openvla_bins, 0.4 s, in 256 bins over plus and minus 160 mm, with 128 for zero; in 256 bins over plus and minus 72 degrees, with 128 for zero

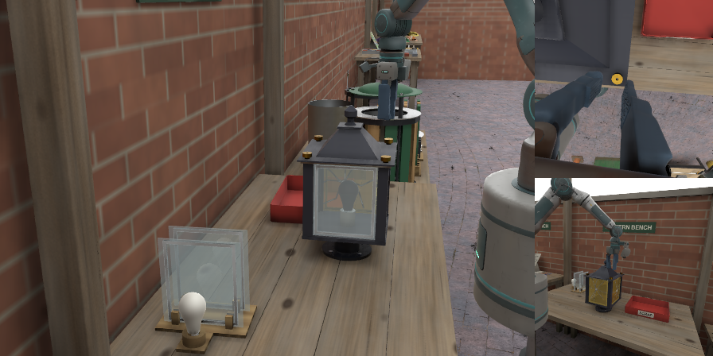R 338 -177 1654, 1 96 29, 43 -26 87, 34. Base. Camera 684, -1 -96 -29

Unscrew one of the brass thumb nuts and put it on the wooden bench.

135 147 133 129 138 131 96 128 128 128
